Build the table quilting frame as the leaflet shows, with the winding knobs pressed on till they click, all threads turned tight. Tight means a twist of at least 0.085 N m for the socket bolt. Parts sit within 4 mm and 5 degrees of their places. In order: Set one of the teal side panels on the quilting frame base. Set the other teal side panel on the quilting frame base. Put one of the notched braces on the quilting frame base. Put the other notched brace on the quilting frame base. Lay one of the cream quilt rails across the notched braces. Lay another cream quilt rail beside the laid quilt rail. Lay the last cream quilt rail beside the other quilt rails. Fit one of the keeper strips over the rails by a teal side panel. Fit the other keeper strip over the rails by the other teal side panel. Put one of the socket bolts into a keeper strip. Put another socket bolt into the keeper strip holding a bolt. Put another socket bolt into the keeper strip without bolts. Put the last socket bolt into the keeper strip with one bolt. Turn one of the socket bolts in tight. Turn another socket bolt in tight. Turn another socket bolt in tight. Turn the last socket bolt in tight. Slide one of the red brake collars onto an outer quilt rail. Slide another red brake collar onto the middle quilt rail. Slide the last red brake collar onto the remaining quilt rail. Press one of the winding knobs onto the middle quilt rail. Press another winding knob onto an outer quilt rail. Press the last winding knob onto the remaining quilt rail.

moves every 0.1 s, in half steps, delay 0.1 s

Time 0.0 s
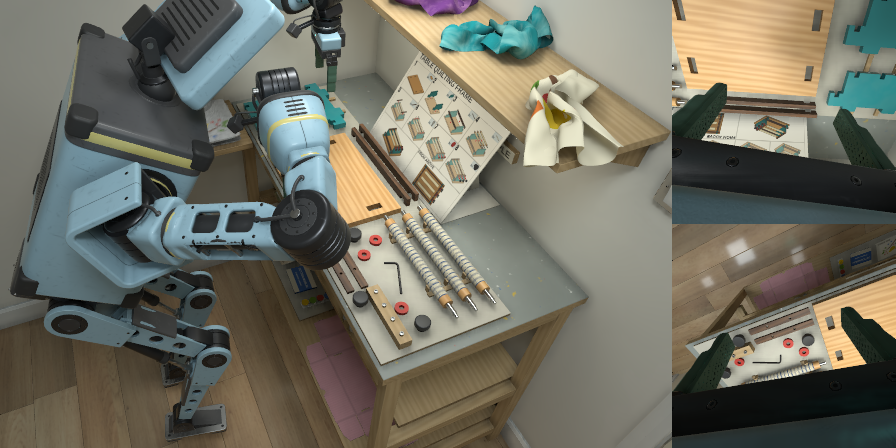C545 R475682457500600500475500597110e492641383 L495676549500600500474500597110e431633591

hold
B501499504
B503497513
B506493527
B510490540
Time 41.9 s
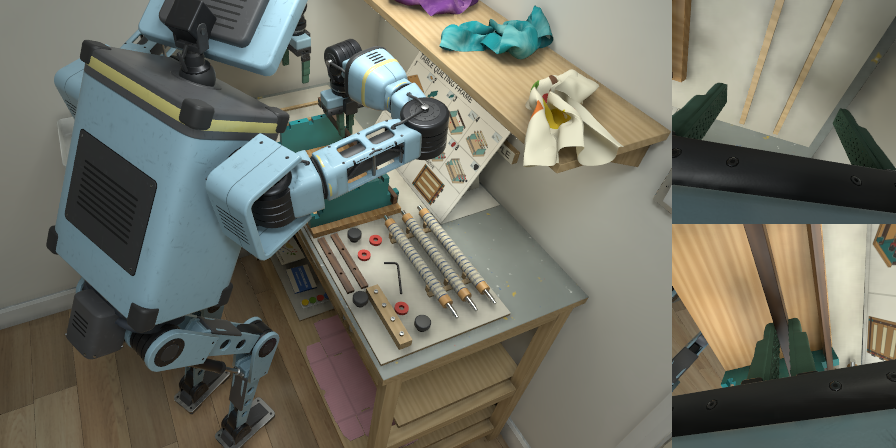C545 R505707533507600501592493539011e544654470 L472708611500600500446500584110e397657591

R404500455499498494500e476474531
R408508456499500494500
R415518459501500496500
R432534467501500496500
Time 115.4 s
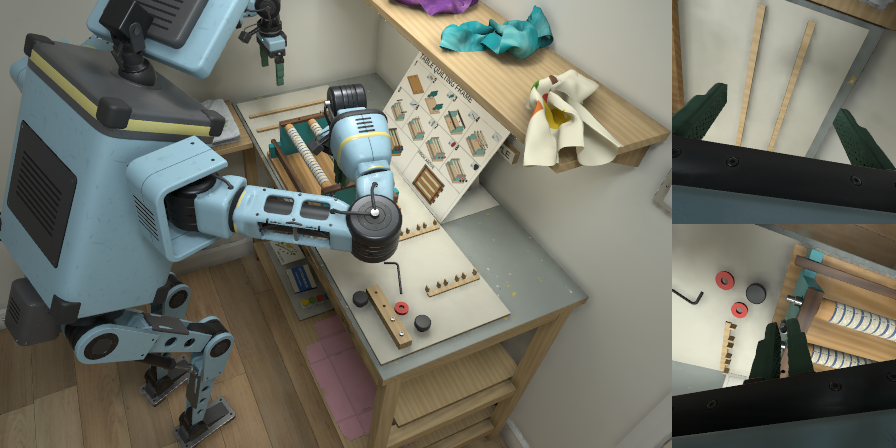C545 R505705490499600499417500556009e519668416 L454708608500600500455500589110e379656596

R462500602500478500500
R462502602500478500500
R462500600502480500500
R460500600502480500500
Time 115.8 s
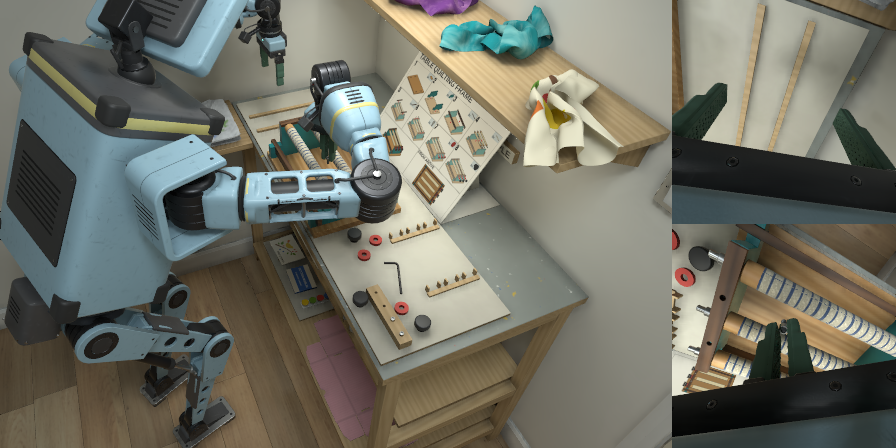C545 R496705512499600498409500542009e519668441 L455708608500600500455500589110e379656596

R462500600502480499500e476490601
R462500602502480499500e471488596
R462500602502478500500
R462500600500478500500
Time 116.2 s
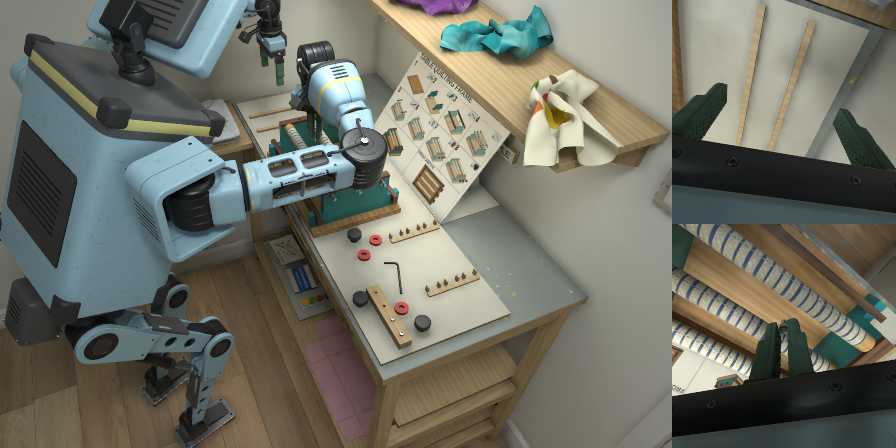C545 R487706534499600499404499527009e512666463 L454708608499600500455500589110e379657596

R462498600502480499500
R465504597502480499500
R469510587502482500500
R477514562502488500500
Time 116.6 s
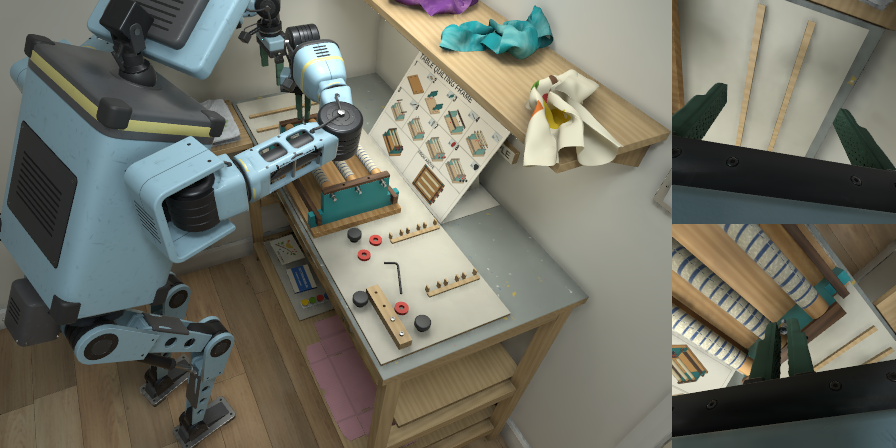C545 R479706555499600499401499512009e499665482 L454708608500600500455500589110e379657596

R486514540502492499500
R496508518
hold
hold
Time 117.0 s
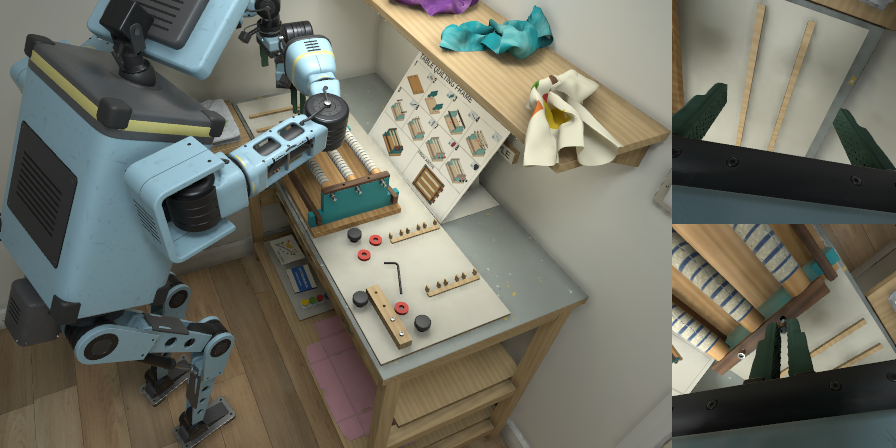C545 R477708560500600500400500508009e496665486 L455708608500600500455500589110e379657596

R500500500
R500502500
R500504500
R502508500
R500510500
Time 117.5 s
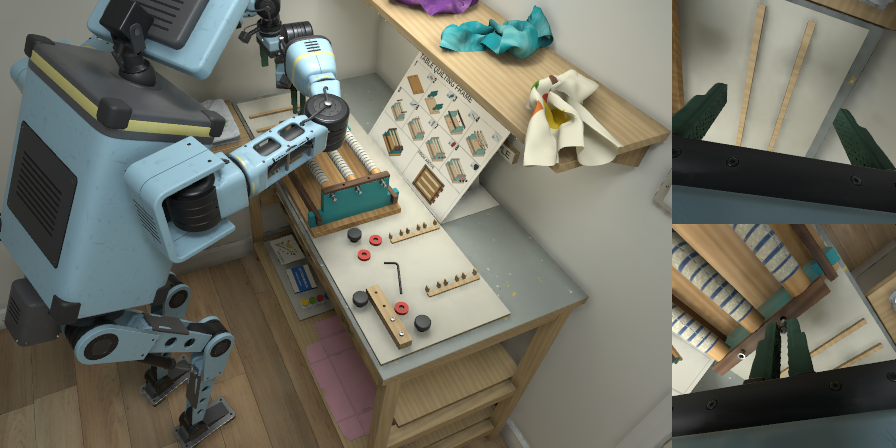C545 R477709560500600500400500508009e496665486 L455708608500600500455500589110e379657596

R500512500
R500512500
R500510500
R500510500
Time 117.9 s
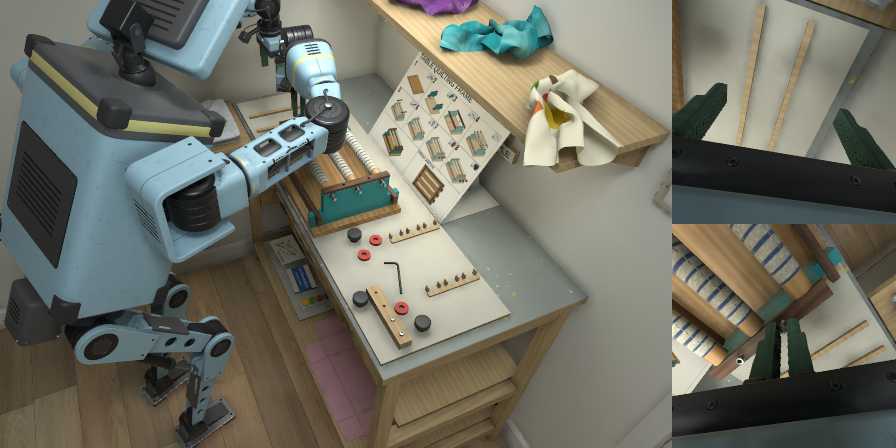C545 R477711560500600500400500509009e496667486 L455708608500600500455500589110e378657596

R500510500
R500506500
hold
hold
R500500500
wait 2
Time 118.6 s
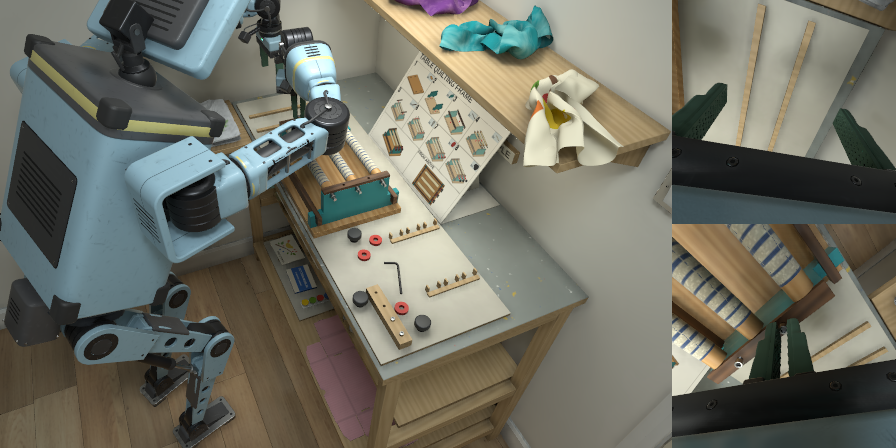C545 R477712560500600500400500509009e496667486 L455708608500600500455500589110e378657596

hold
R500500500500500500511
hold
hold
hold
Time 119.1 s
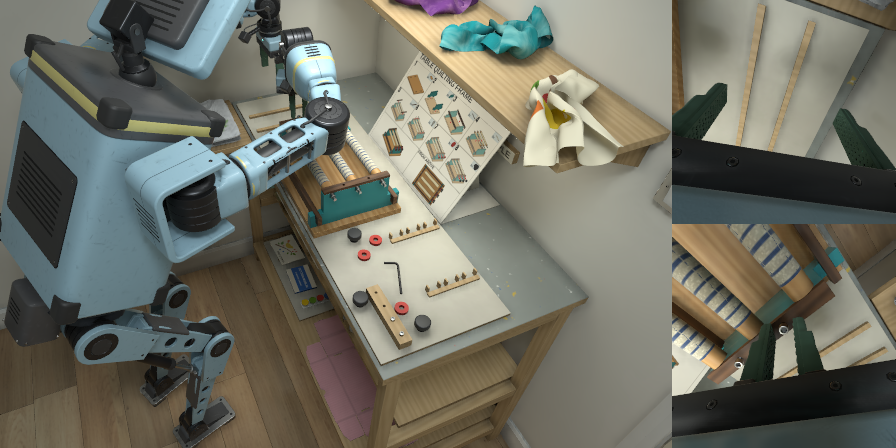C545 R477712560500600500400500509020e496667486 L455708608500600500455500589110e379657596

R500494498
R503480495
R508472483500504500500
R516478459500510500500
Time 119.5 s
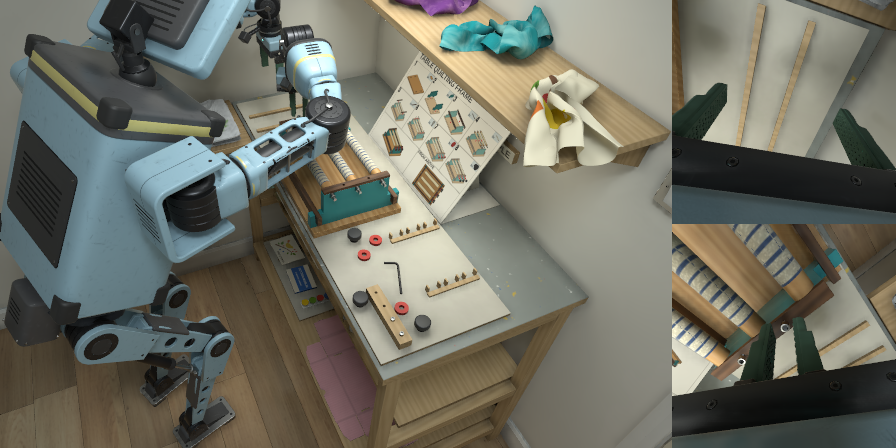C545 R478709559500600500400500510020e497665485 L454708608500600500455500589110e378657596

R526488432500516500500
R533494413500518500500
R537498406500520502500
R537502402498522501500
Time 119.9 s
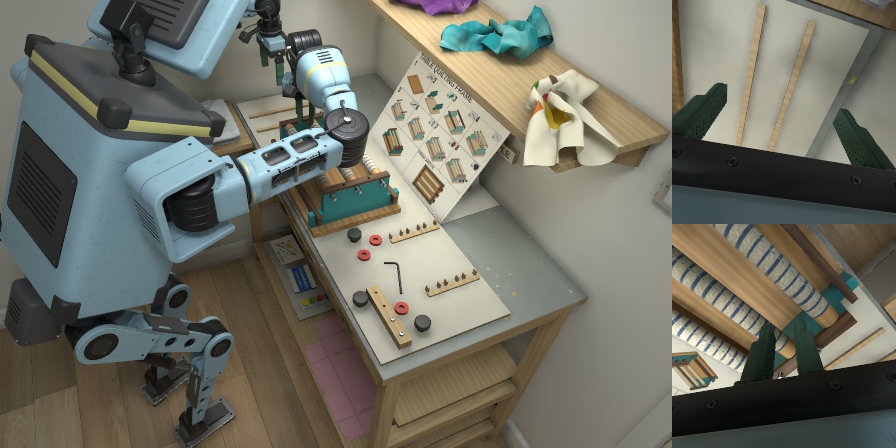C545 R485707541500600500403500523020e509666469 L455708608500600500455500589110e379657596

R538502400498522501500
R537502402500522502500
R537504402500522500500
R537506402498520500500
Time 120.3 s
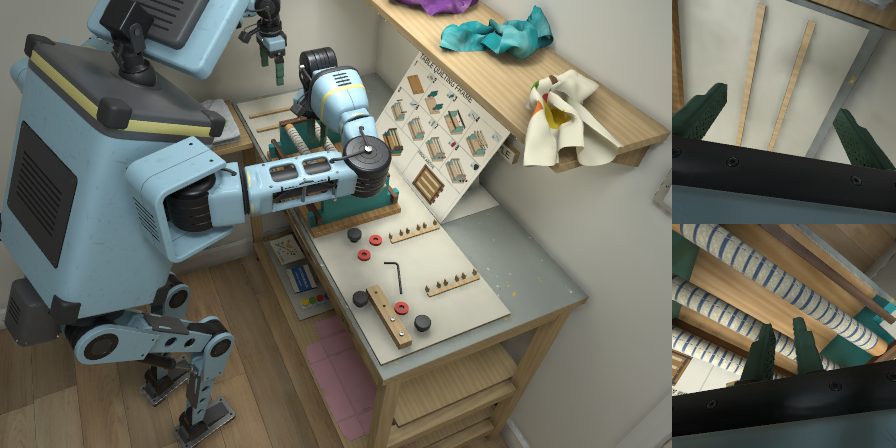C545 R493707520500600500408500539020e517668448 L455708608500600500455500589110e378657596

R537504402498520501500
R537504402498522501500
R537504402498522500500
R537502402500522500500e495494392
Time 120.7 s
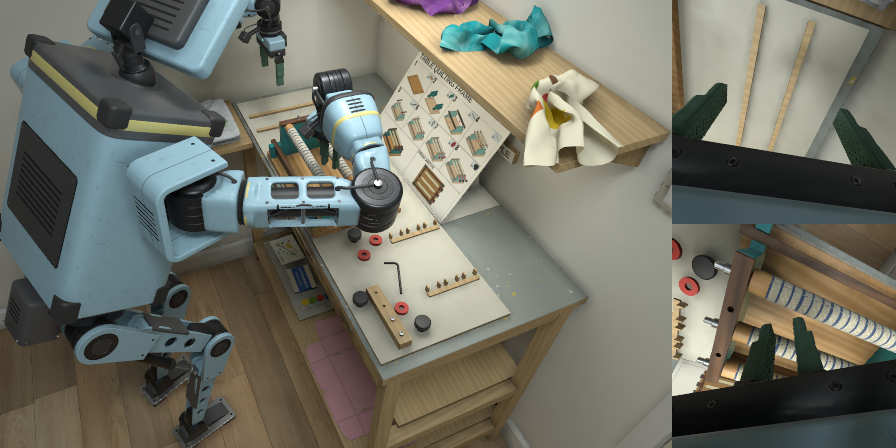C545 R502708498500600500415500553020e520670425 L455708608500600500455500589110e378657596

R537502402500522502500
R537504404500520502500
R537510404498520500500
R537518404498520500500
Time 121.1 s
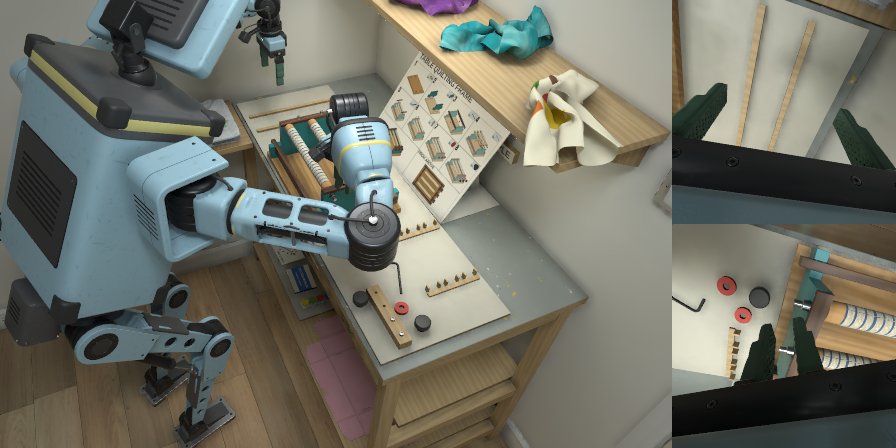C545 R510709476499600500425500566020e515669401 L455708608500600500455500589110e378657596

R536524408498520500500
R536530408500520500500
R534534407500520500500
R534536407500520500500
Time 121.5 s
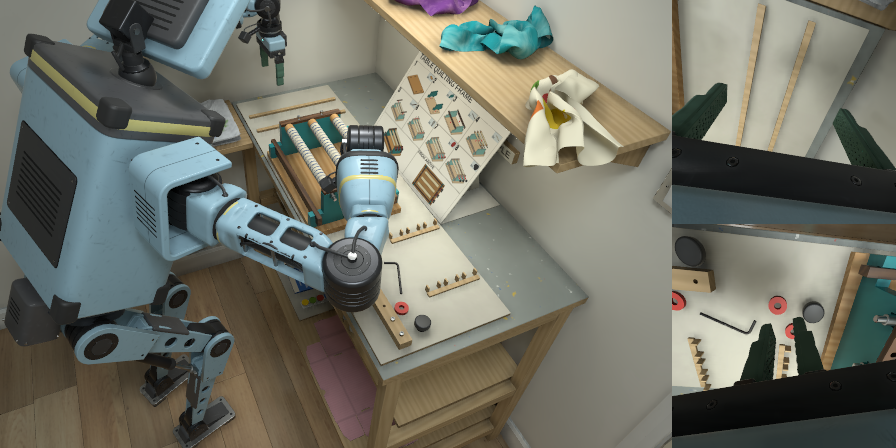C545 R518716456499600500436500577020e505669380 L455708608500600500455500589110e378657596

R536534410498520500500
R536534410498520500500
R536534408500520500500e445486444
R534534407500520500500e447490453
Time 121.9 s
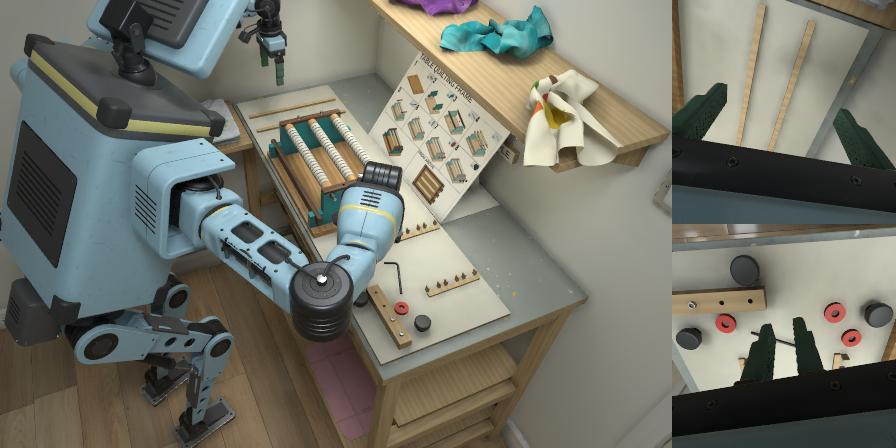C545 R525724436499600500448500586020e493665366 L455708608500600500455500589110e378657596

R536534410500520500500e450492458
R535534412500520500500
R531530421498518500500
R522524440498514500500
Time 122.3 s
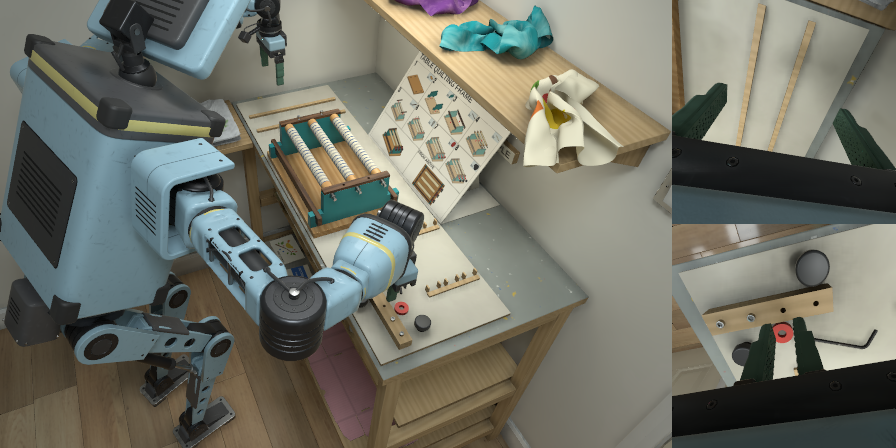C545 R533731417499600500462500592020e484663359 L455708608500600500455500589110e378657596

R515514460500508500500
R507506481500504500500
hold
hold
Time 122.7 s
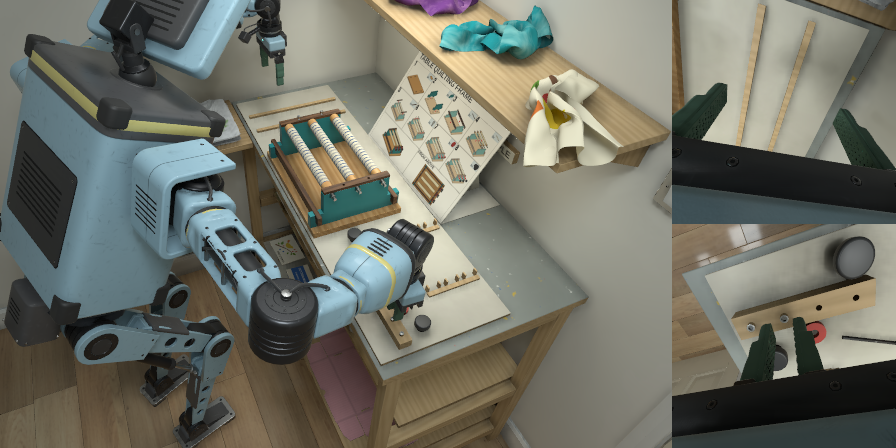C545 R535733411499600500465500594020e482662358 L454708608500600500455500589110e378657596

hold
R500514502
R500528502
R500530500500500498500
R500524500
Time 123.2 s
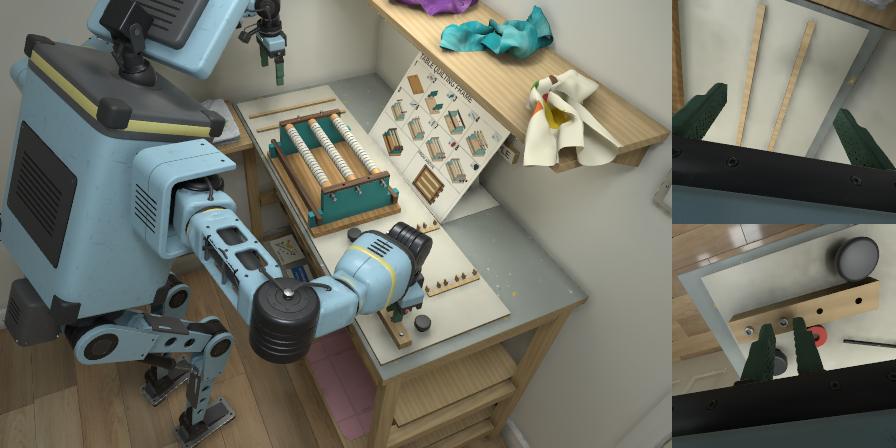C545 R535736412499600500465500594020e483663358 L455708608500600500455500589110e379657596

R500514500
R500504500
hold
hold
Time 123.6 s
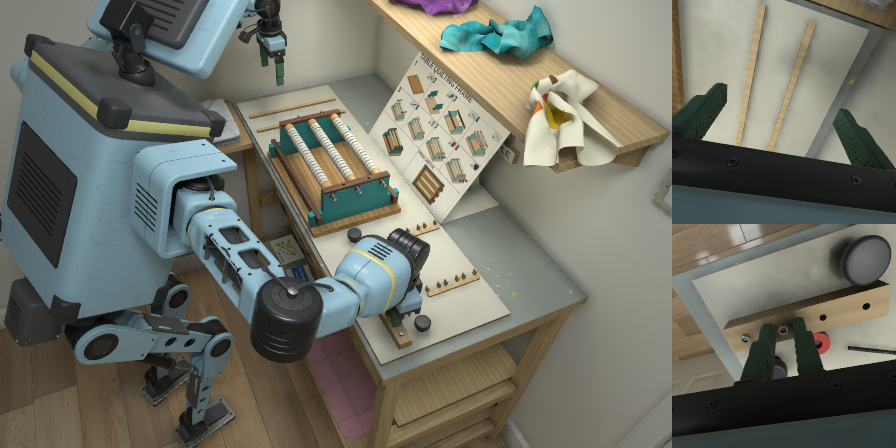C545 R535739411500600500465500594020e483663359 L455708608500600500455500589110e379657596

R500500500500500500480
hold
hold
hold
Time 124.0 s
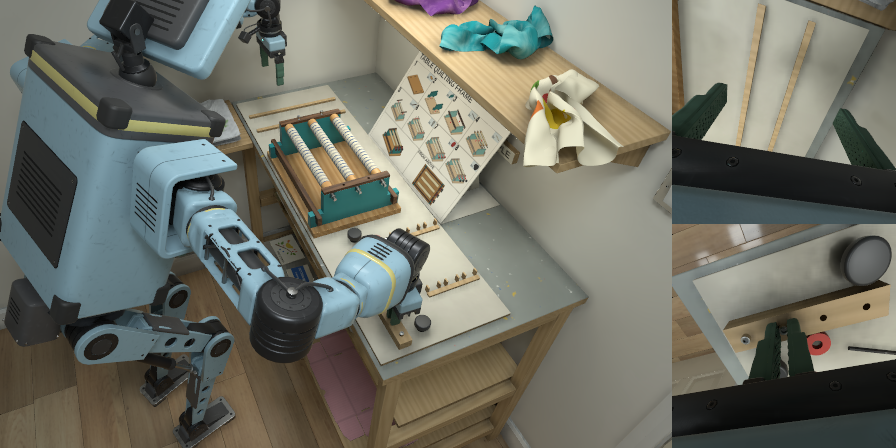C545 R535739411500600500465500594009e483663359 L455708608500600500455500589110e379657596

R500496500
R500474502
R500454508500498500500
R497452532500492500500
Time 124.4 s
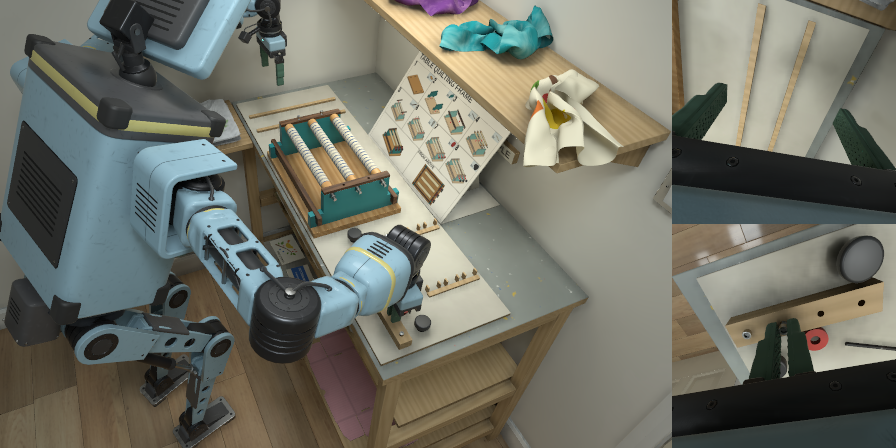C545 R535734412500600500465500594009e482662358 L455708608500600500455500589110e379657596

R492458560500484500500
R489464580500478502500
R488466594500474502500
R487466600500472500500
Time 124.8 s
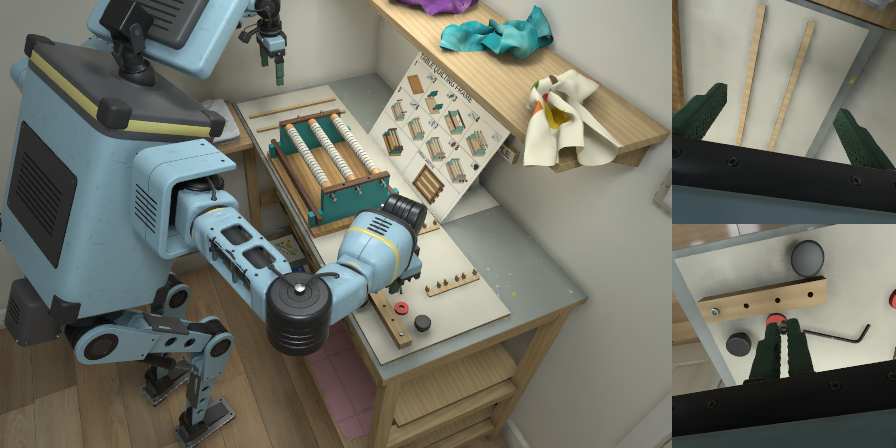C545 R532725429499600500451500587009e491665364 L455708608500600500455500589110e379657596

R487466600500472500500
R487468598500474500500
R489468598500474500500
R489466598500474500500e556508575
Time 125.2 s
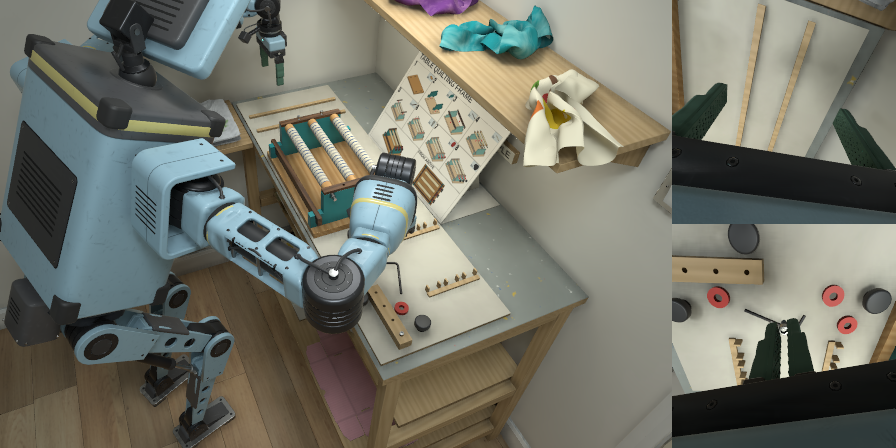C545 R530718450500600499434500575009e504669378 L455708608500600500455500589110e379657596

R487466600500474500500
R487466600500474500500
R487468600500472500500
R489468600502472500500
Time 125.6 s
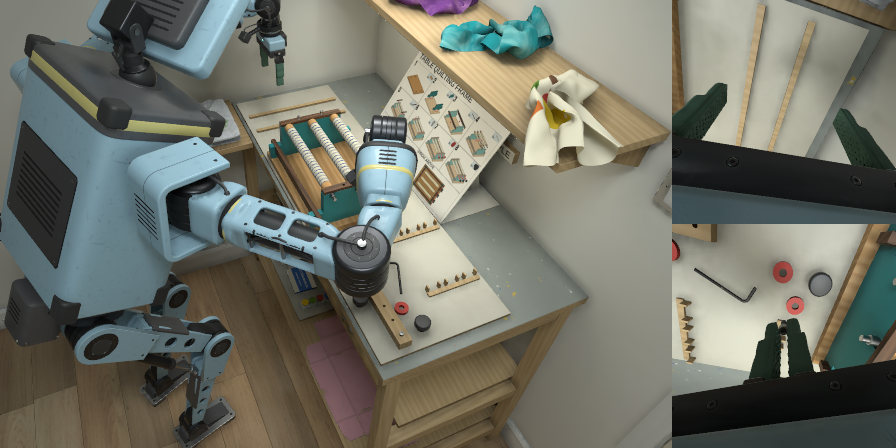C545 R527710472500600499420500560009e514669398 L455708608500600500455500589110e379657596

R487472598500472500500
R488484596500474500500
R490496588500476500500
R491508564502482500500
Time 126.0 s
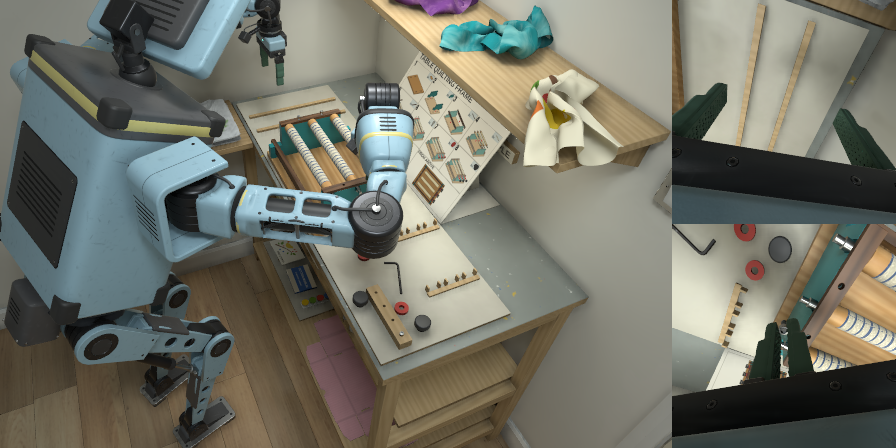C545 R524707493499600499410500543009e519669419 L454708608500600500455500589110e379657596

R495512540502490499500
R498510518
R499504506500498500500
hold
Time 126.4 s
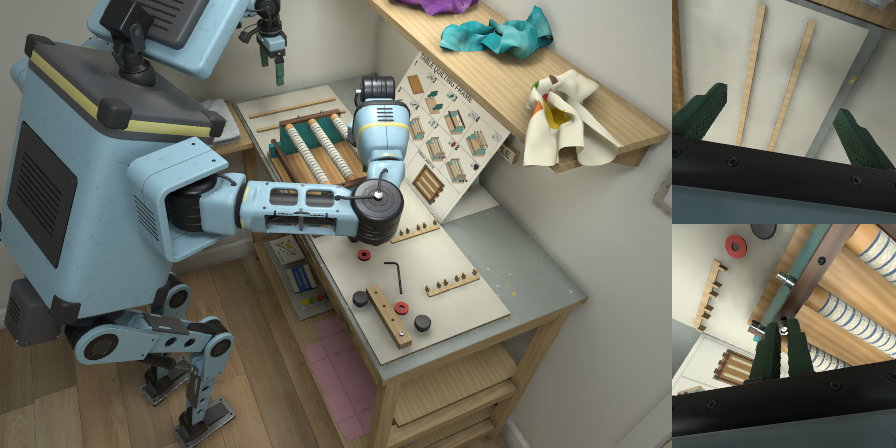C545 R523708499499600499408500538009e520670424 L455708608500600500455500589110e379657596

R500500498
hold
hold
R500502500e500492500
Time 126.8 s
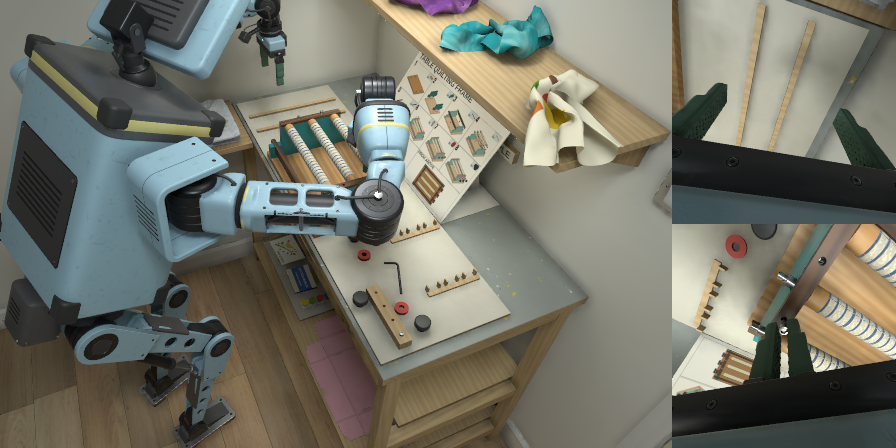C545 R523708498499600499408500538009e520670424 L455708608500600500455500589110e379657596

R500504500
R500508500
R500510500
R500512500
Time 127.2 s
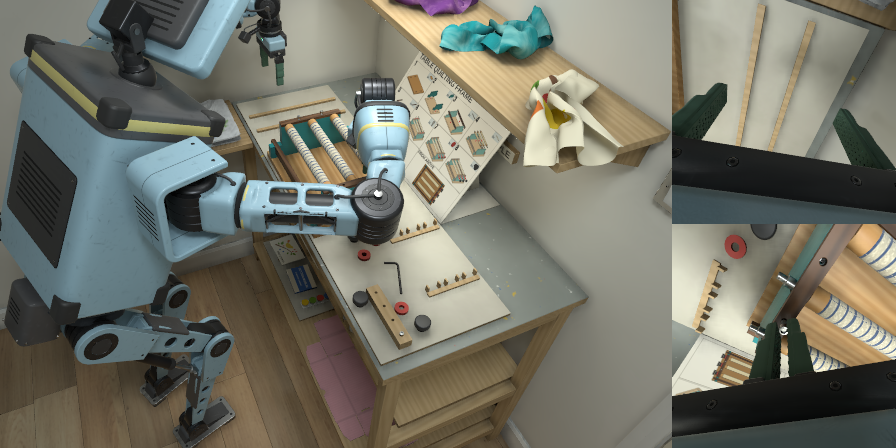C545 R524710498499600499408500538009e520670423 L455708608500600500455500589110e379657596

R500512500
R500512500
R500510500
R500508500
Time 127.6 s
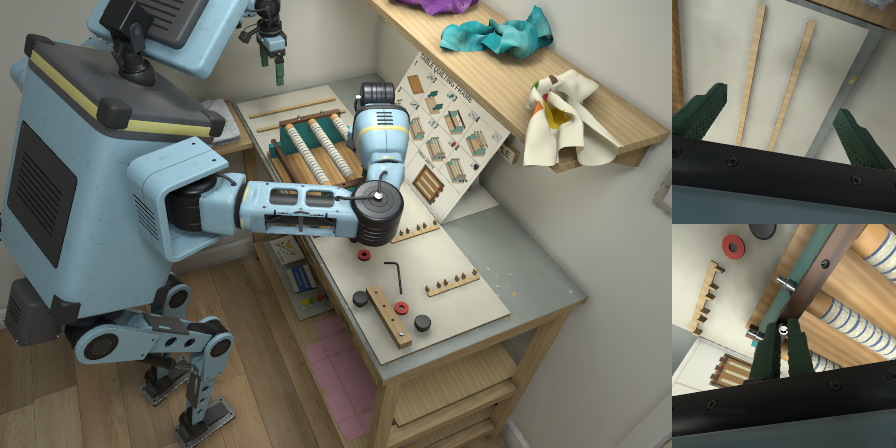C545 R523712498499600499408500538009e520671423 L454708608500600500455500589110e379657596

hold
hold
R500500500
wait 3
R500500500500500500511 L500500500500500500460
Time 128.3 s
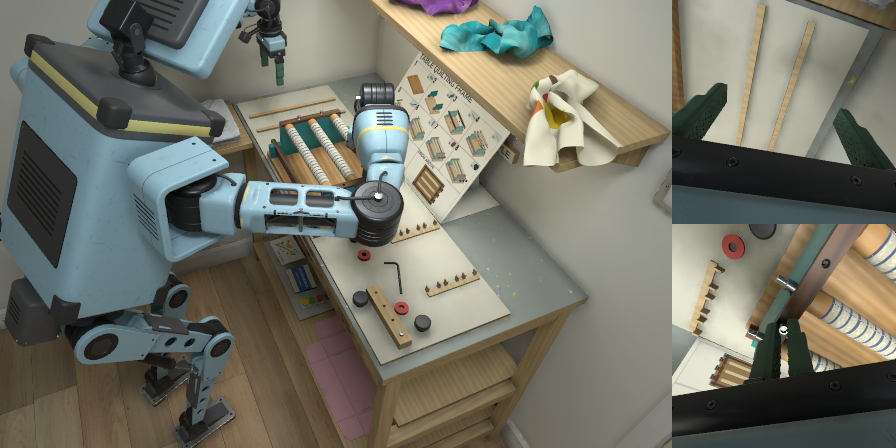C545 R523712498499600499408500538009e520671423 L454708608500600500455500589110e379657596

L500500500500500500460
L500500500500500500460
L500500500500500500460
L500500500500500500460
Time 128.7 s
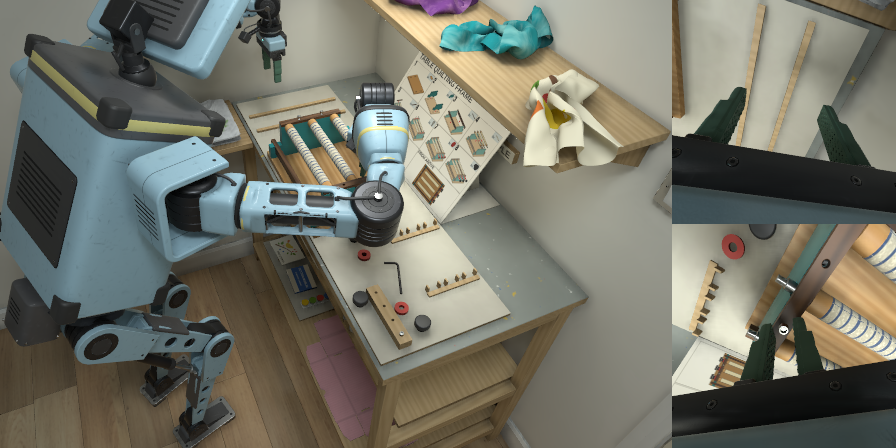C545 R523712498499600499408500538020e520671423 L455708608500600500455500589060e379657596

L500500500500500500460
hold
hold
hold
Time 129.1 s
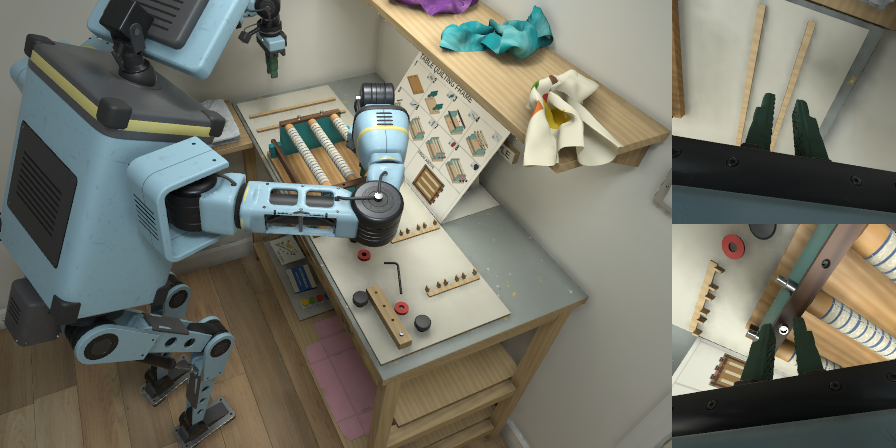C545 R523712498499600499408500538020e520671423 L455708608500600500455500589020e379657596

hold
R500494498 L501500496500490500500
R501480494500502500500 L505500489500468500500
R502472482500506500500 L508498481500442500500
R506480458500512500500 L512498474500418500500
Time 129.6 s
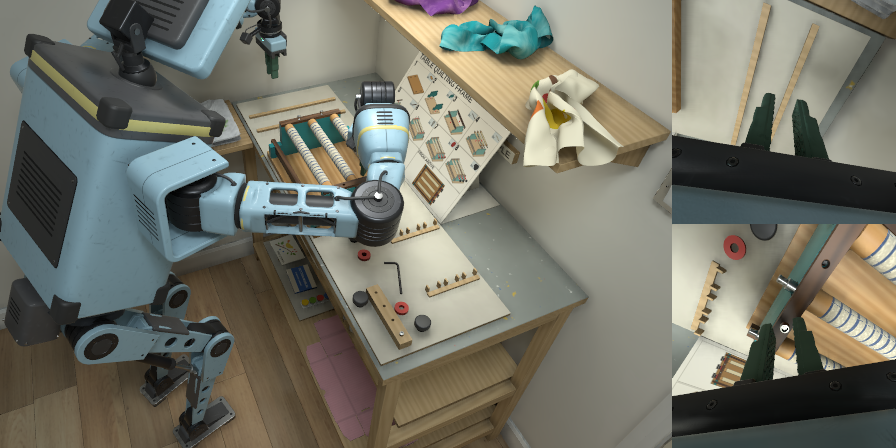C545 R524709497500600499408500539020e520670422 L455708606500600500440500580020e379657595

R512490433500518500500 L516498469500404500500
R514500415500524500500 L516498465500398500500
R514512405500528500500 L516498465500396500500e512488493
R514522405500528500500 L514500466500398500500
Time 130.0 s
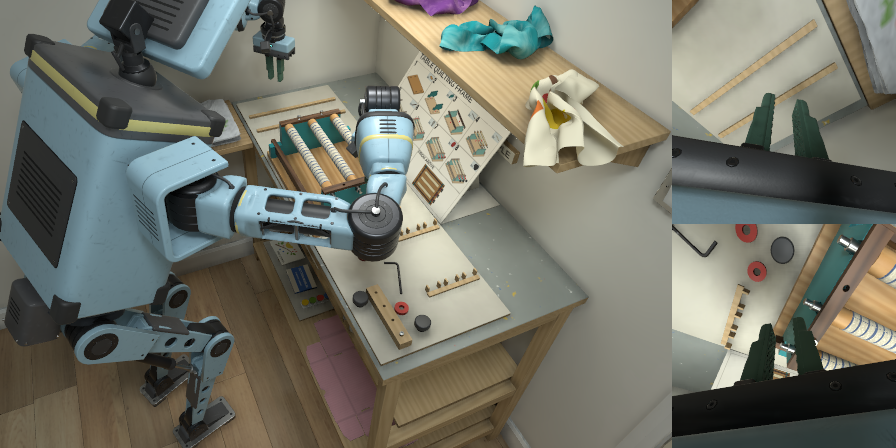C545 R526708482500600500415500553020e517669405 L459708599499600500402499520020e382655594

R514528405500526500500 L514498466500398500500
R514530405500526502500 L514500466500396500500
R516530405500528502500 L516498467500396500500
R516530405500528500500 L516500467500396500500
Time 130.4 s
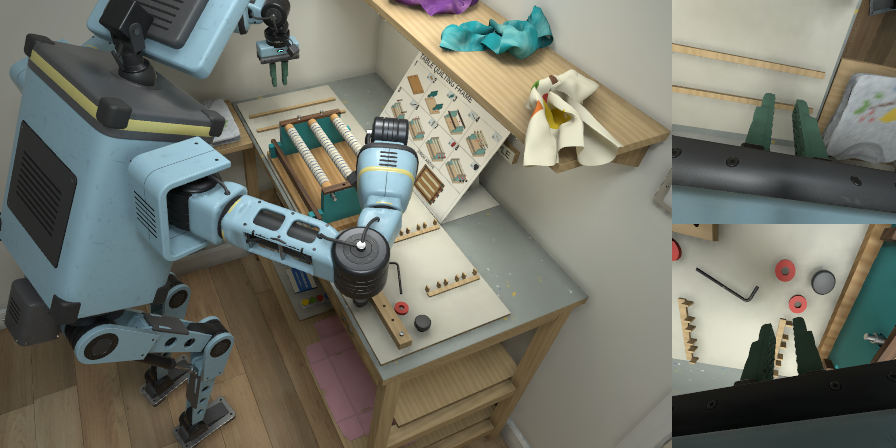C545 R529714461499600500428500569020e508669385 L462707592499600500416500445020e385654592

R514530405498528500500 L516500467500396498500e517486490
R514530407498526500500 L516498467500396498500e515484489
R516530407500526500500 L514498466500398500500e517486488
R516530405500528500500 L514500466500398500500
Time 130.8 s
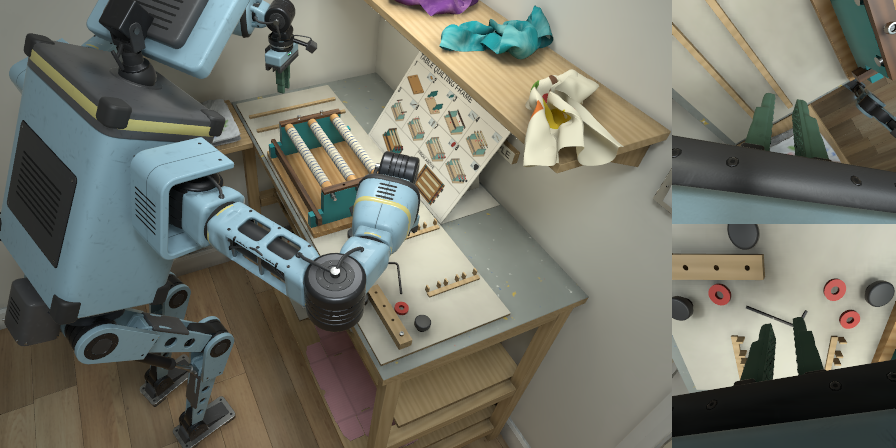C545 R533721440500600499444500583020e497666370 L465707585500600500480500402020e389651590

R516528405500528500500 L516498467500396500500
R514530405500526500500e447488455 L516498467500396500500
R514530407500526500500 L516502467500396500500
R515528411500526500500 L516502467500396500500
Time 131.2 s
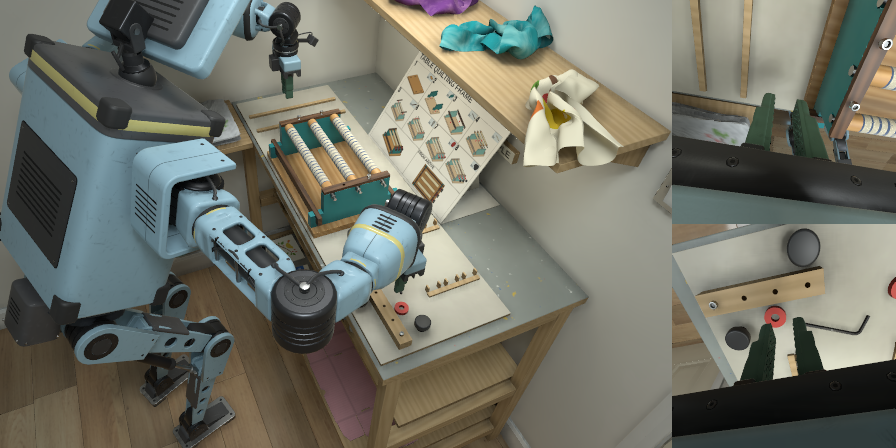C545 R536727419499600500462500593020e485663360 L469707577499600500555501416020e393649587

R512526421498524500500 L516500467500398500500
R508520438498518500500 L516500469500398500500e517480481
R506512458500512500500 L516502467500396500500
L516502467500396500500
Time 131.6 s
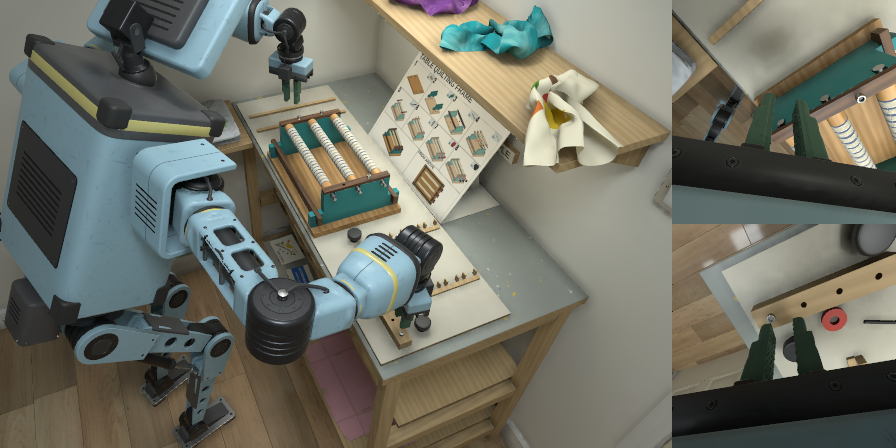C545 R538732403499600499477500597020e480661357 L472707570499600500598501479020e397646583

R501502496 L514502466500398500500
L516500469500400500500
L513502472500410500500
L511500478500430500500
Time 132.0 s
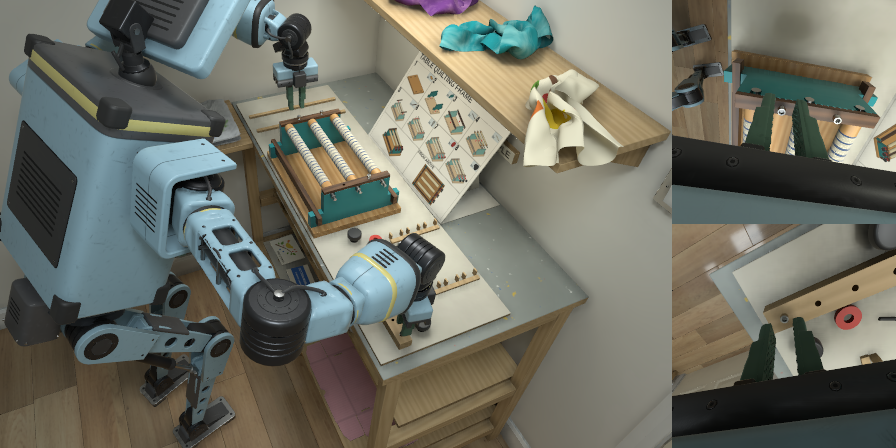C545 R539733402499600500479500598020e479661356 L476708563499600500585501552020e401643579

L508500485500454500500
L504500493500478500500
hold
hold
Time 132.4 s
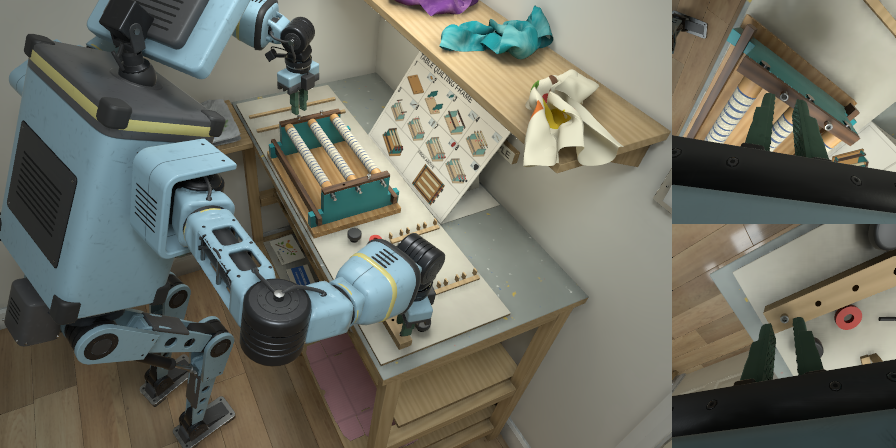C545 R539733402499600500479500598020e479661356 L477708560499600500567500575020e403642577

R500512502 L498512501
R500526502 L498522501
R502530500 L500524502
R502524500 L500520500
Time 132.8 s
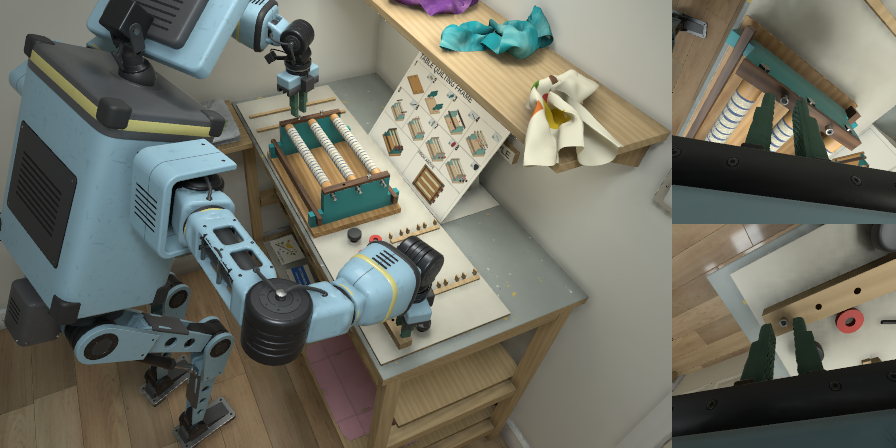C545 R539736402499600500479500598020e481661357 L477711560499600500567500574020e403644578

R500514498 L500512498
hold
R500500500
hold
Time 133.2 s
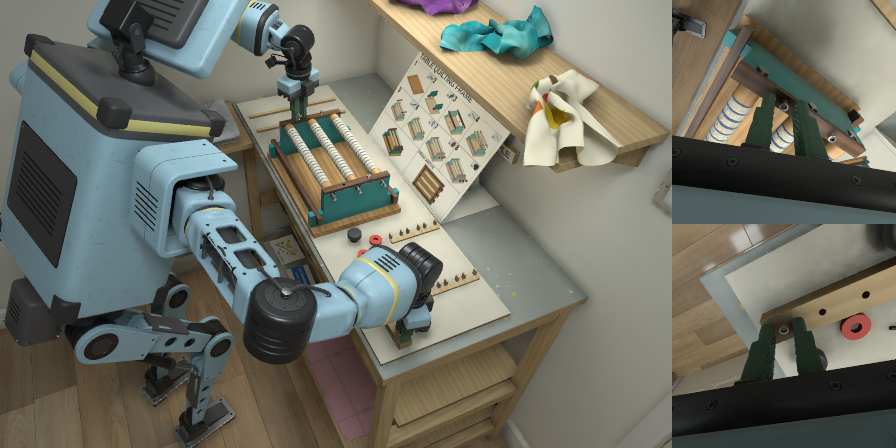C545 R539739402499600500479500598020e481661357 L477713560499600500567500574020e403645578

R500500500500500500480
hold
hold
R500500500
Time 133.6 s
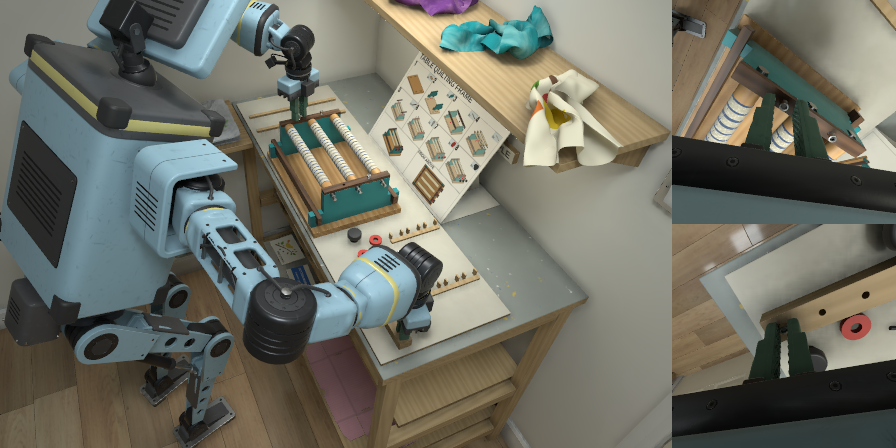C545 R539739402499600500479500598009e481661357 L477713560499600500567500574020e403645578

R500496500
R500476502e491504494
R499456506500498500500e491506494
R492454527500490500500
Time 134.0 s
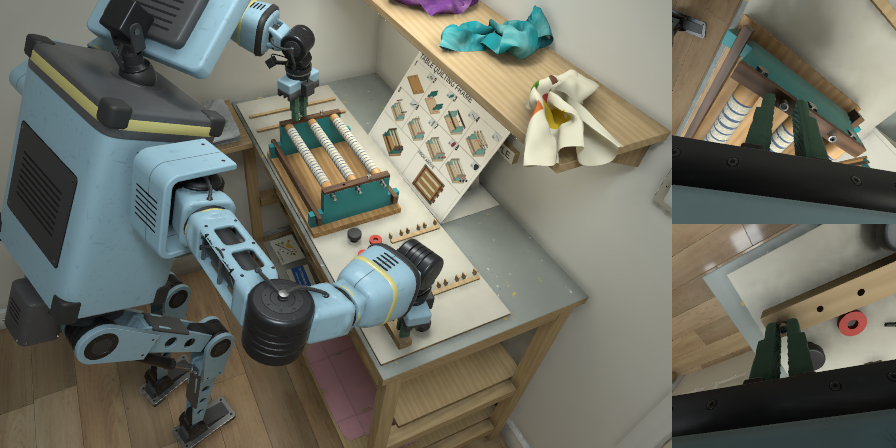C545 R539734403499600500478500598009e480662356 L477713560499600500567500574020e403645578

R482460551500480500500
R475466572500474500500
R472470586500468500500
R468472591500466502500
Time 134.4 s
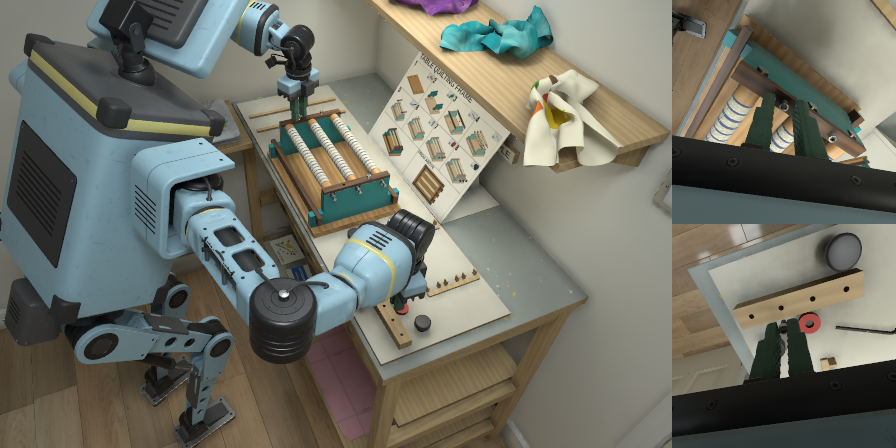C545 R534726417500600500460500592009e484663359 L477713560499600500567500574020e403645578

R468472591500466502500
R468470591500466500500
R468470591502466500500
R468470591502466500500
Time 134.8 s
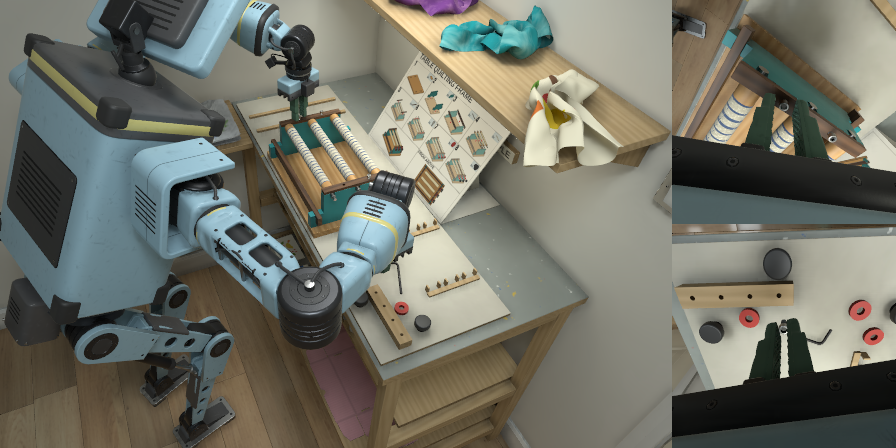C545 R527719437500600499438500578009e495665368 L477713560499600500567500574020e403645578

R470470592500466500500
R470470592500466500500
R468472591500466502500
R468472591500466502500e553506582
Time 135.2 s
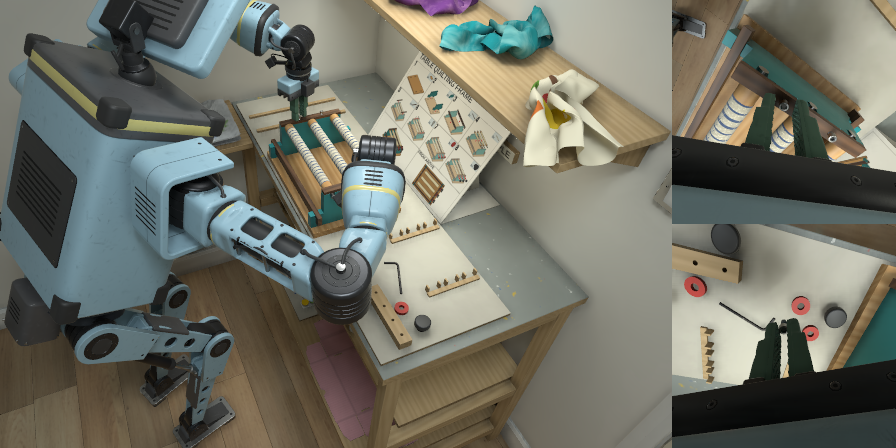C545 R520713458499600499419500559009e507669383 L477713560499600500567500574020e403645578

R468470593502466500500
R468470593502466500500
R468476591500466500500
R471488588500468500500
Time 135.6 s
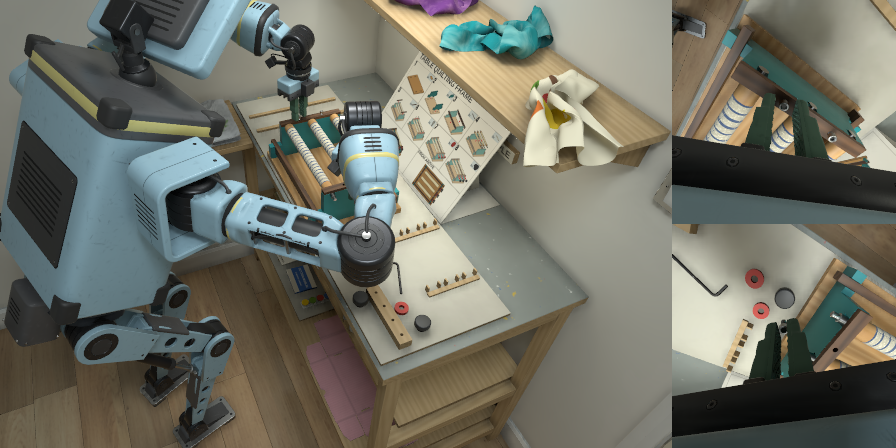C545 R513707478499600499407500536009e516669404 L477713560499600500567500574020e403645578

R473500578500472500500
R480508557502480500500
R487512536502486499500
R494508515
